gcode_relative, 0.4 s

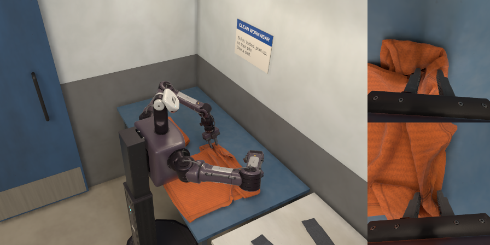R 515 -217 834, 17 17 -97, 98 -3 17, 33. L 513 197 834, 17 -17 -97, 98 3 17, 33. Base. Camera -442 -1198 2237, 37 72 -58, 88 -47 -1

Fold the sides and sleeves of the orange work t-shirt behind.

T1 G91 G1 X-1.6 Y-0.9 Z9.2
T2 G91 G1 X-1.5 Y1.1 Z8.4
